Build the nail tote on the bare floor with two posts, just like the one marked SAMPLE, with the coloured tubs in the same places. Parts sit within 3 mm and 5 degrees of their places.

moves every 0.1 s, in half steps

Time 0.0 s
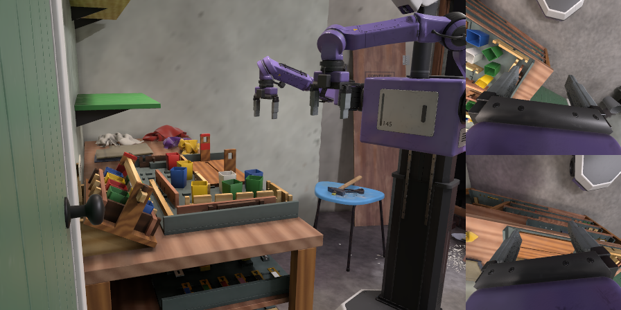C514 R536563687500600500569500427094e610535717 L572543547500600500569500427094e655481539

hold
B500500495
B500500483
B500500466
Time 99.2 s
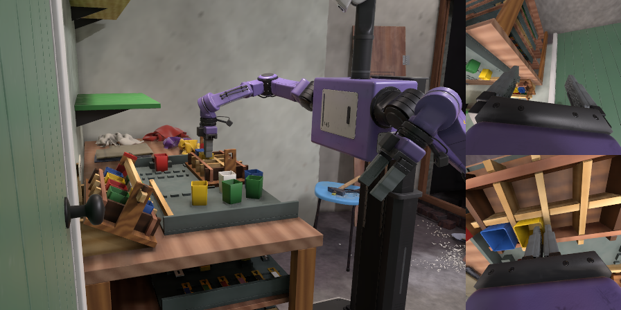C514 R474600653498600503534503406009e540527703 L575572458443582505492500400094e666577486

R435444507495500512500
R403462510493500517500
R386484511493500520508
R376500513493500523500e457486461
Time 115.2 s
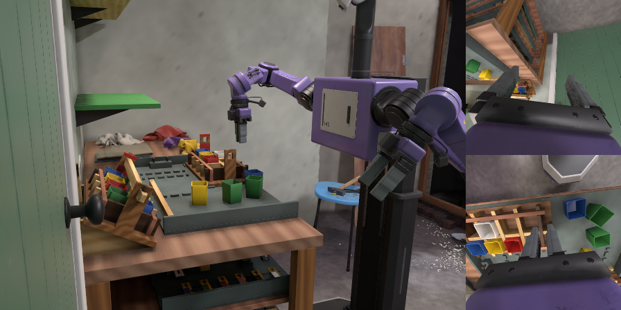C514 R509578620505600502541500409017e537515698 L575572458443582505492500400094e666577486

R548538407492494506500
R537578428493496505500e452490449
R523606453e451520456
R515610471494498500500e457528464
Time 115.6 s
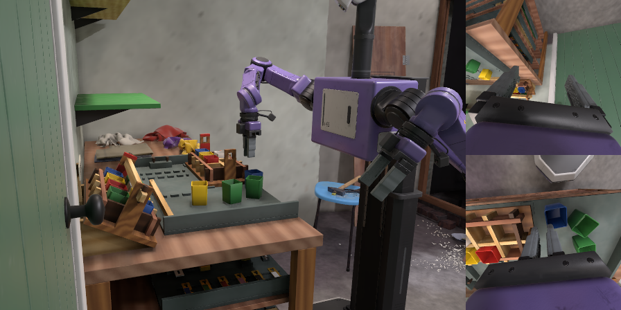C514 R515589608502600500543499410017e529511688 L576572458443582505492500400094e666577486

R508580485
R504542493
hold
R501502499499500501500
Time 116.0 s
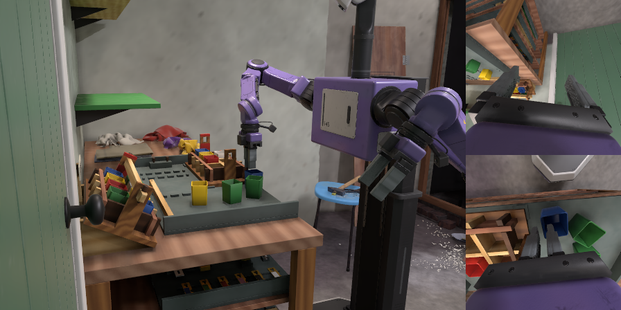C514 R516599606502600498544497410017e525513685 L575572458443582505492500400094e666577486

hold
hold
hold
R501524501
R503546503499500501500
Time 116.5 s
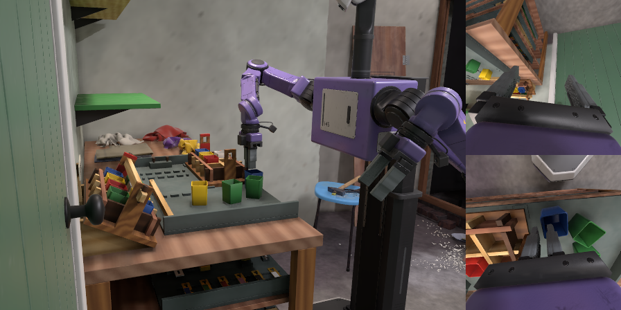C514 R516600606501600498544497410017e525513685 L575572458443582505492500400094e666577486

R501544501
R500522500
R500504500
hold
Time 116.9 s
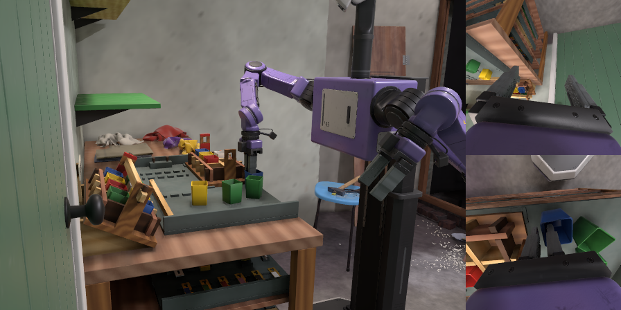C514 R517605606501600497544497410017e523515684 L575572458443582505492500400094e666577486

hold
R500500500500500500482
hold
hold
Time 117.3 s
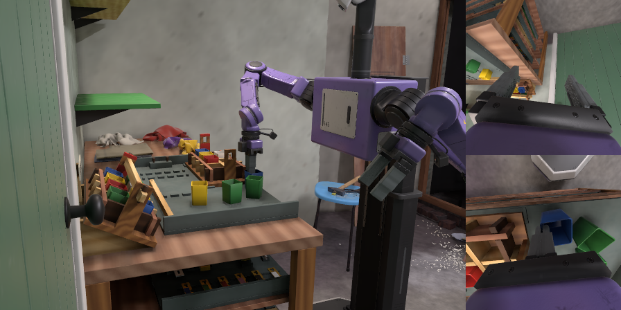C514 R517605606501600497544497410002e523515684 L575572458443582505492500400094e666577486

hold
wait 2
R500494500
R500484500
R497444503e520490523
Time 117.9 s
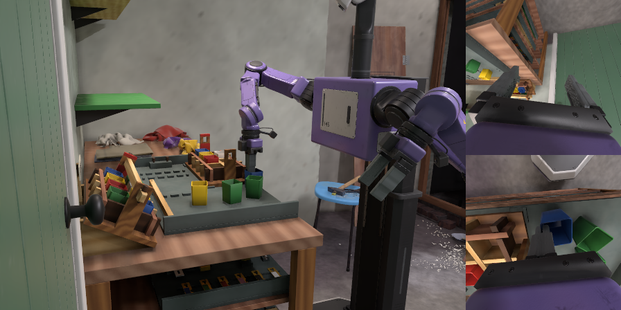C514 R517604606501600497544497410002e524514684 L575572458443582505492500400094e666577486

R495402509
R492372515500502500500
R490364518
R488364519501502499500e543472530
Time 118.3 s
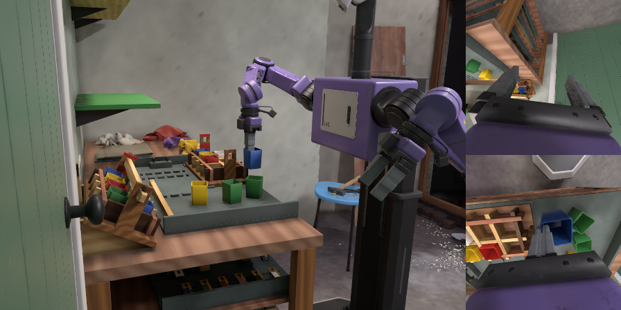C514 R515582609500600497543497410002e531510690 L575572458443582505492500400094e666577486

R483370525501502499500e538480526
R470400548501504499500e538506536
R452436575501508499500e538532547
R438472600501510499500e537560552
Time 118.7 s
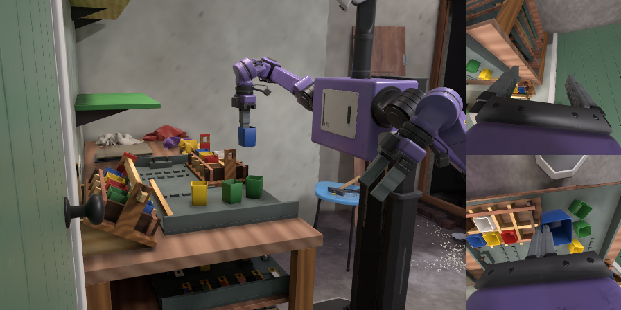C514 R509565618501600496540496409002e538511697 L576572458443582505492500400094e666577486

R430496609501512499500
R436528599503510500500
R451558579503508500500
R466592553
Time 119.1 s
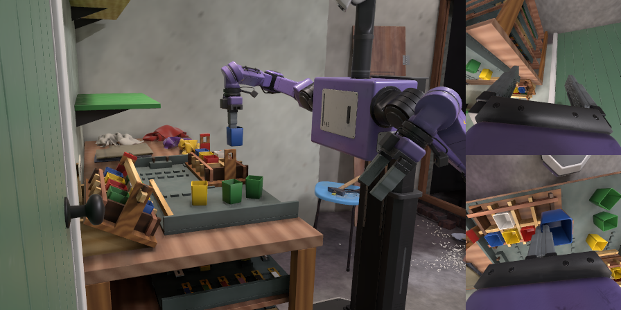C514 R500569634501600496535496407002e544524705 L575571458443582505492500400094e666577486

R479608532
R491586516501502501500
R496546507
hold
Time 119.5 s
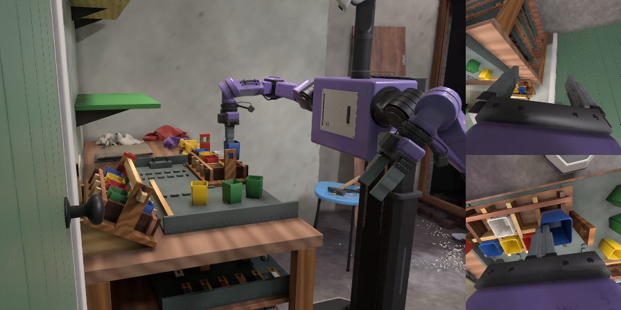C514 R497584638501600497534497406002e546531707 L575572458443582505492500400094e666577486

hold
hold
hold
hold
R503526500
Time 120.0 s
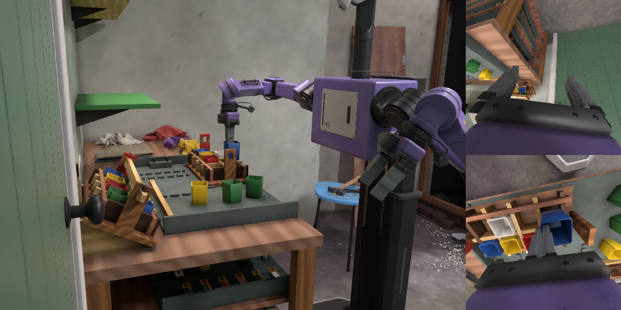C514 R497584638501600497534497406002e546531707 L575572458443582505492500400094e666577486

R506550500
R506574500
R501576501
R501568501
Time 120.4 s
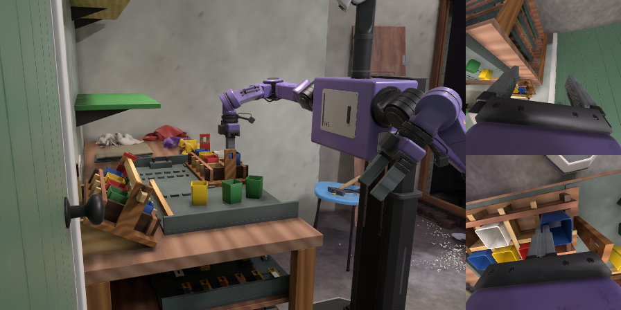C514 R498597638501600497534497406002e546532707 L575572458443582505492500400094e666577486

R500550500
R500528500
hold
hold
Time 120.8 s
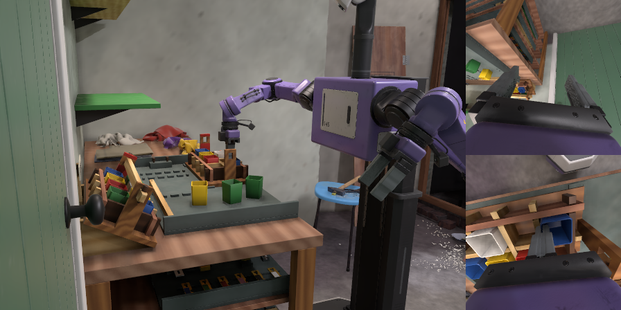C514 R498602638501600497534497406002e545532707 L575572458443582505492500400094e666577486

hold
R500500500500500500514
R500500500500500500508
hold
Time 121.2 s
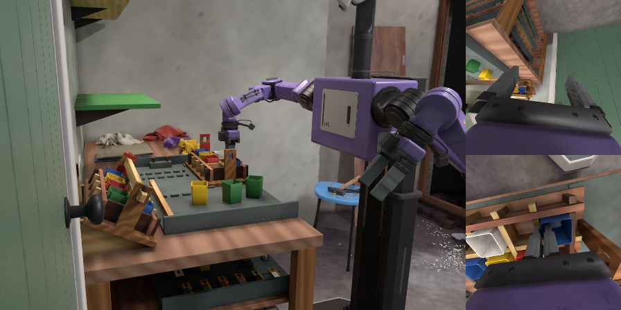C514 R498602638501600497534497406009e545532707 L575572458443582505492500400094e666577486

hold
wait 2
R500478500
R501452499500500500504
R506418484500504500500
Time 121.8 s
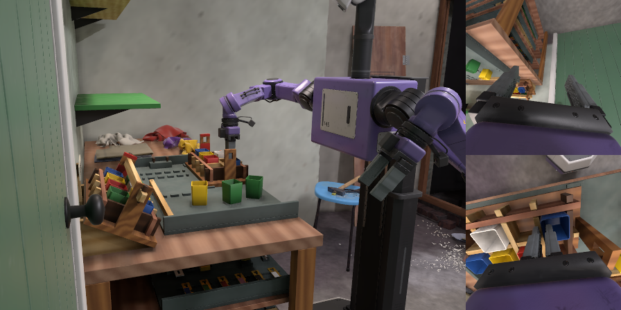C514 R498597638501600497534497406013e546532707 L575572458443582505492500400094e666577486

R511398464501510501505
R519398437503518500500
R526414413503524500500e453402450
R533446393504530498500e442390427
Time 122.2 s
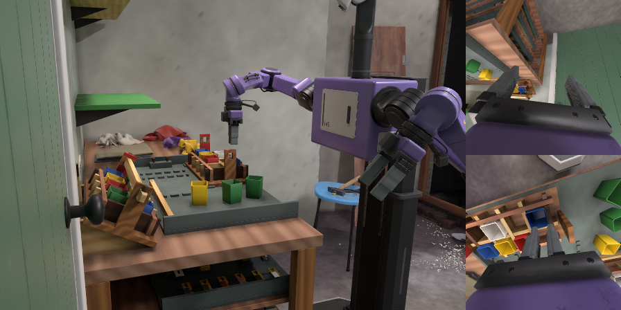C514 R501580626500600498523499403018e541521703 L575572458443582505492500400094e666577486

R537476380504534498500e436392406
R538498373501536499500e437400390
R539512372500536500500e442416379
R541528373500536500500e446436371
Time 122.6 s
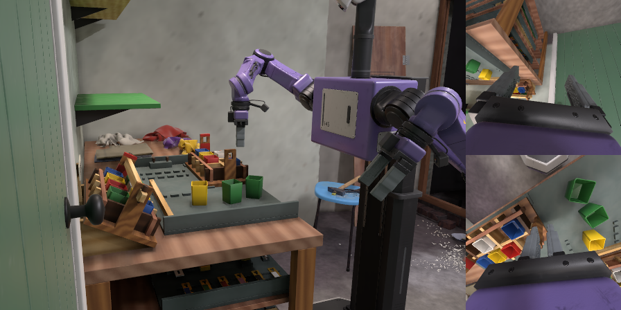C514 R507579607500600501504501400018e530502684 L575572458443582505492500400094e666577486

R540542377501534499500e450456364
R538554379500534500500e455474361
R536562385500532500500e461488361
R531578399500528500500e465506370
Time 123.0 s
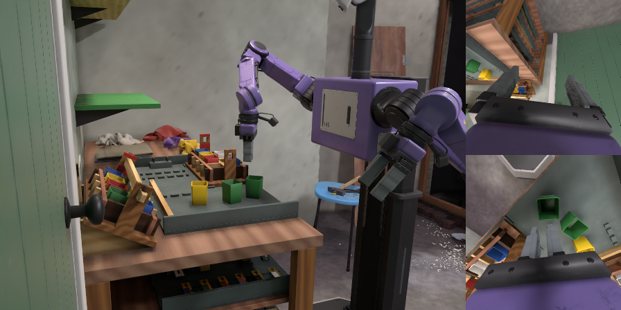C514 R514589583500600504480504402018e521496659 L575572458443582505492500400094e666577486

R526586419499522499500e471520388
R515566450497514500500e480522429
R508534475
R501510493
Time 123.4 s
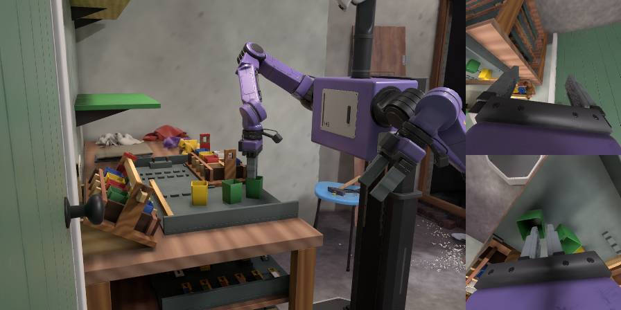C514 R517599574501600504472504404018e517499643 L575572458443582505492500400094e666577486

hold
hold
hold
hold
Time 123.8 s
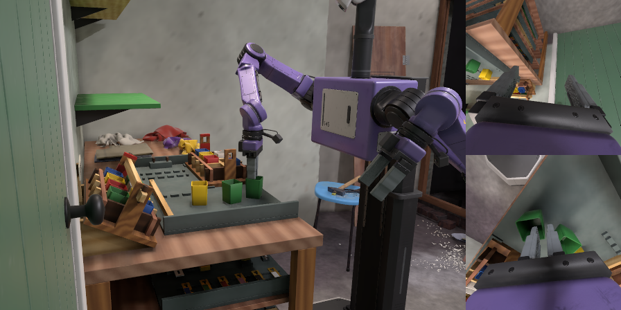C514 R517599574501600503472503404018e517499644 L575572458443582505492500400094e666577486

R501514501
R501526501500502500500
R501536501
R500534500
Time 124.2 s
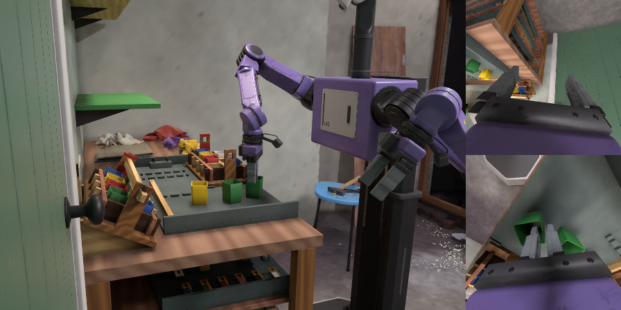C514 R517604574501600503472503404018e517500642 L575572458443582505492500400094e666577486

R501524501
R501510501
hold
hold
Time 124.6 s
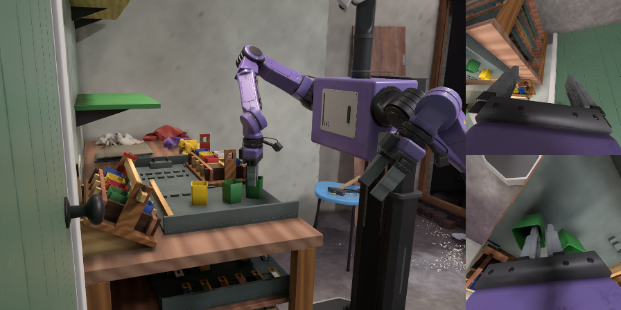C514 R517606574501600503472503404018e516501641 L575572458443582505492500400094e666577486

R500500500500500500482
hold
hold
hold
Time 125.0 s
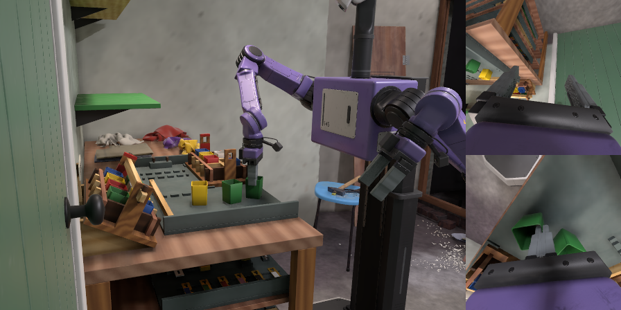C514 R517606574501600503472503404002e516501641 L575572458443582505492500400094e666577486

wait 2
R500494500
R499482501e501498514
R492446512500496500500e511484536
R484412524500492500500e519470560
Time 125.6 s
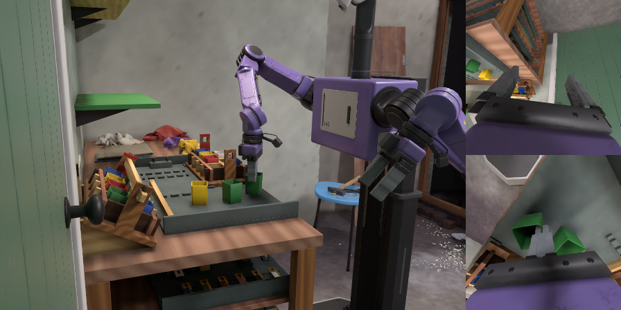C514 R516600575501600502473503404002e516500643 L575572458443582505492500400094e666577486

R474388538500486500500e527462578
R469386547500480500500e530468583
R462388555501478499500e532476585
R459390558501476499500e533484580
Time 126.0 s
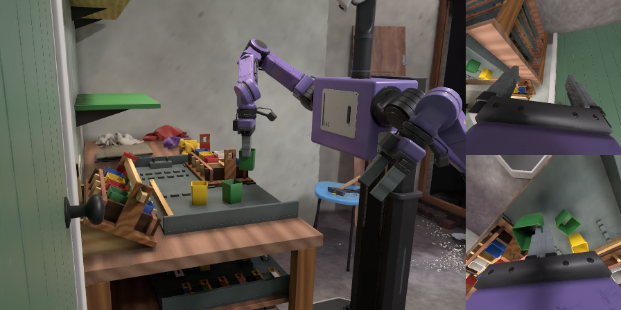C514 R511580584500600502484502401002e522495658 L575572458443582505492500400094e666577486

R457394561501476499500e534490576
R453404568503472500500e531500573
R444436581503468500500e523520574
R433470596503462500500e516540578
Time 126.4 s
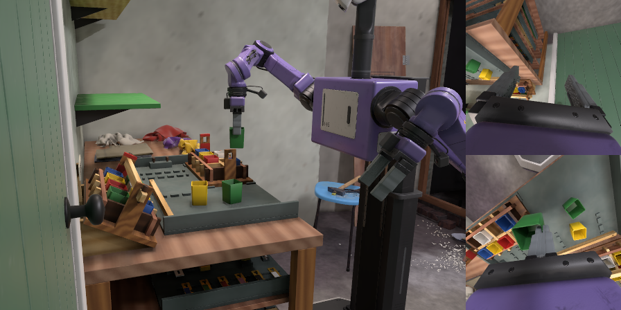C514 R502565596500600502502502400002e527495672 L576572458443582505492500400094e666577486

R425496605503458500500e513552579
R424508606501458501500e513556573
R433532596501462501500e509558559
R445562580501470501500e504560547
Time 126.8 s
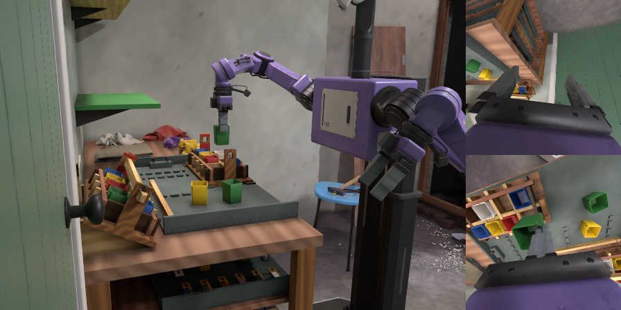C514 R489568614499600502526502404002e530504686 L575571458443582505492500400094e666577486

R462594555503478500500e495558530
R476606533
R490582515500494500500
R498544506
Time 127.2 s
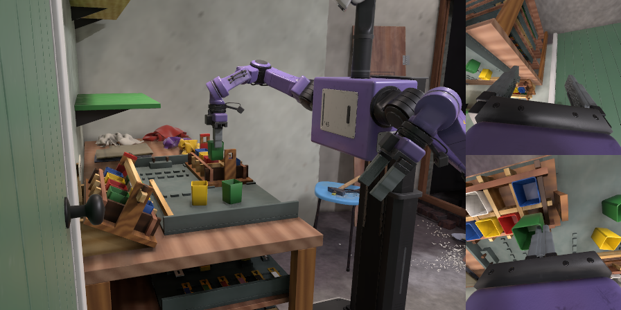C514 R485584620500600503534503406002e528513689 L575572458443582505492500400094e666577486

hold
R500502500
hold
hold
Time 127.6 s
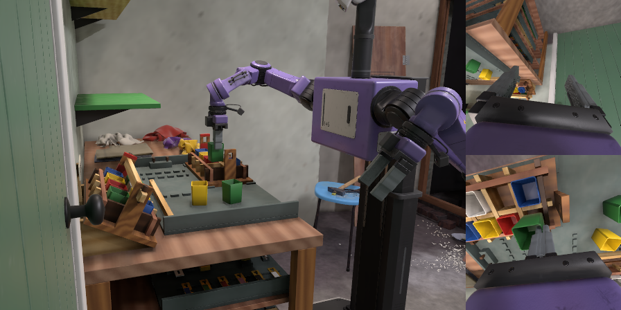C514 R485584620499600502534502406002e528514690 L575572458443582505492500400094e666577486

hold
hold
hold
R503524503501500501500
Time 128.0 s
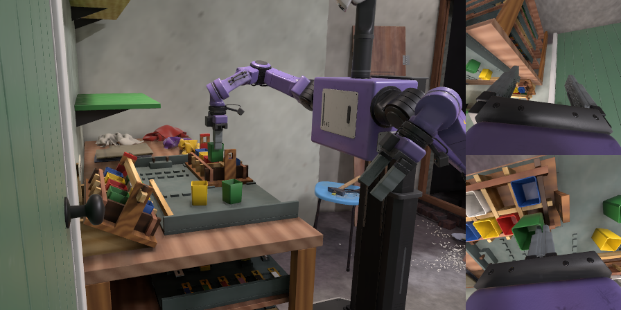C514 R485584620499600502534502406002e528514690 L575572458443582505492500400094e666577486

R504552504
R504574504501498501500
R500578503e487526494
R500566500e487524494
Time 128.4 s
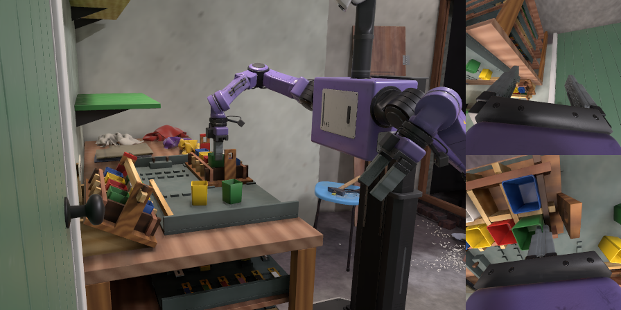C514 R486597621499600503535504406002e527517689 L575572458443582505492500400094e666577486

R500550500
R500526500
hold
R500502500
hold
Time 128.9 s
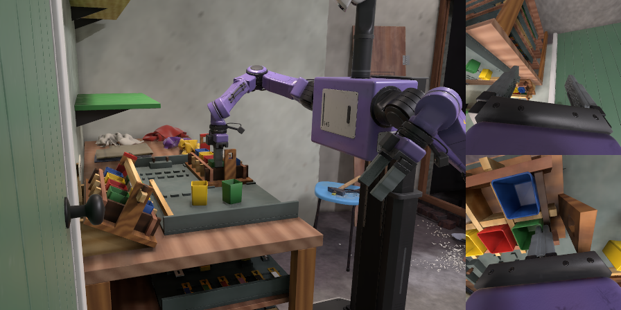C514 R486602621498600503535503406002e525519688 L575572458443582505492500400094e666577486

hold
R500500500500500500514
R500500500500500500508
hold
hold
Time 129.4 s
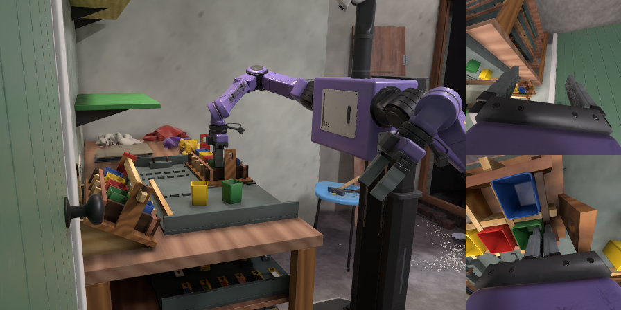C514 R486602621498600503535504406009e525519688 L575572458443582505492500400094e666577486

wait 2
R500476500
R500450500500500500506
R500412497
R502390491e516468503
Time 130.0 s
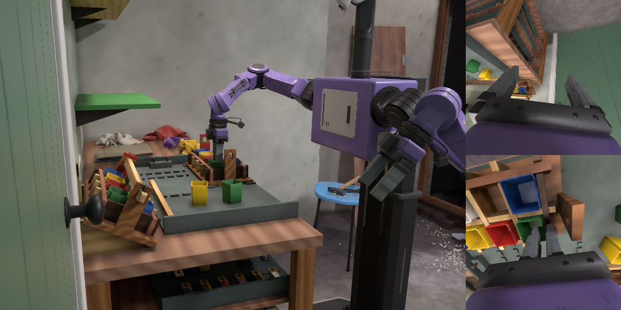C514 R486594621498600503535503406015e527517689 L575572458443582505492500400094e666577486

R508394467501496496500e500458479
R515416435502492491500e482454451
R521454401503486487500e461452417
R524484380502484486505e451462395
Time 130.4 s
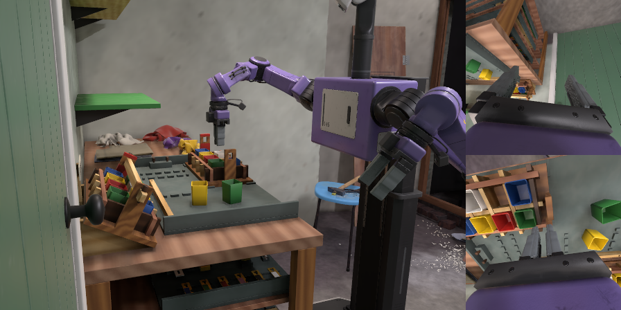C514 R488578611502600504539503408015e525509682 L575571458443582505492500400094e666577486

R527518374502482486500e448480384
R528540375502482486497e449498383
R527556379499482486500e454516384
R526564384499484486500e461528385
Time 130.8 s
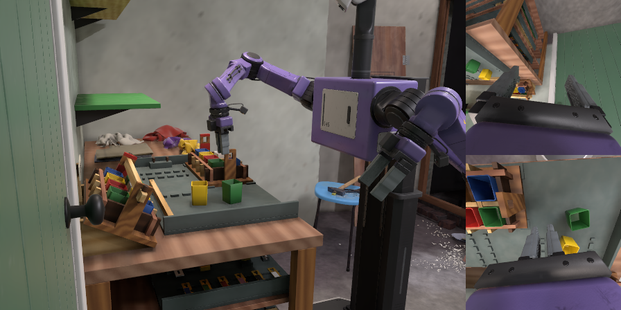C514 R492583589510599507549501413017e516507661 L575572458443582505492500400094e666577486

R521580398499486489500e467542396
R518586417500490492500e474550412
R511568448498494496500
R504536477
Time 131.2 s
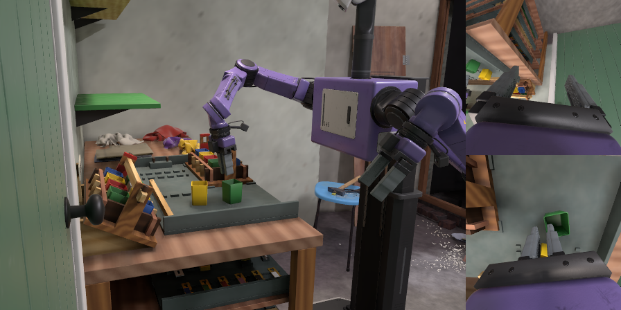C514 R496597573516598508555498416017e511514644 L575572458443582505492500400094e666577486

R501512496
hold
hold
hold
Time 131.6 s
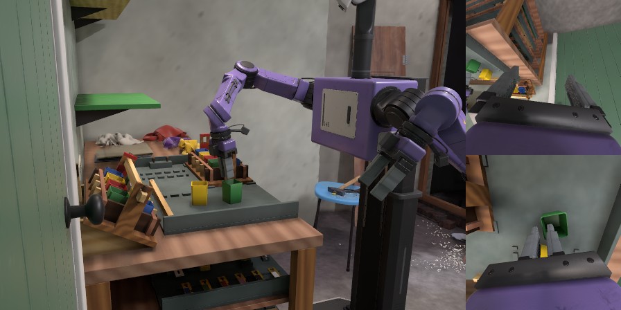C514 R496598572516598507555497416017e510515644 L575572458443582505492500400094e666577486

hold
hold
R500522503
R501542501500498500500
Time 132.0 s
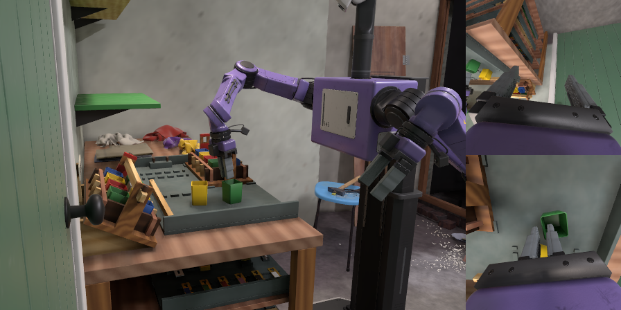C514 R496599572516598507555497416017e510515644 L575572458443582505492500400094e666577486

R501542501
R500522500
hold
hold
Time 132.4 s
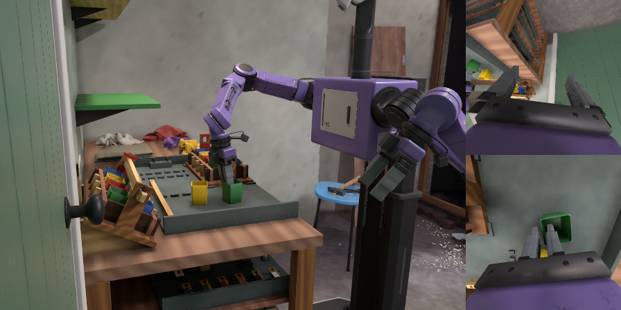C514 R496605572516598507556497417017e510518642 L575572458443582505492500400094e666577486

R501500501
R500500500500500500482
hold
hold
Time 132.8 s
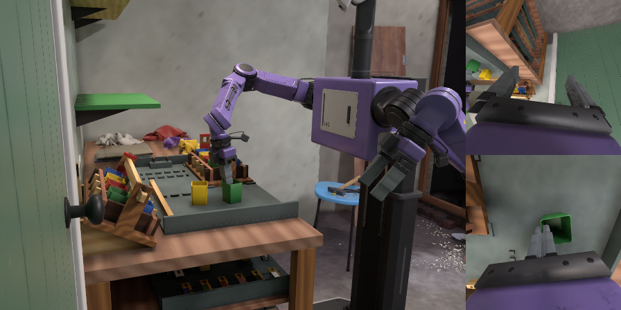C514 R496605573516598507556497417002e510518643 L575572458443582505492500400094e666577486

hold
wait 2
R500496500
R500484503
R498450517500502500500e506478527
